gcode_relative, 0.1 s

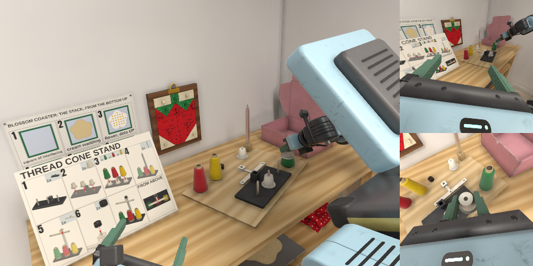R 597 -205 156, 74 -20 -64, -26 -96 0, 34. L 405 425 265, 72 -69 -7, -68 -68 -27, 110. Base. Camera 25 543 633, 77 -49 -40, -56 -82 -8

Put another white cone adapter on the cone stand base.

T1 G91 G1 X-1.0 Y1.3 Z-3.6 A0.4 B0.1 C0.7 S0.0
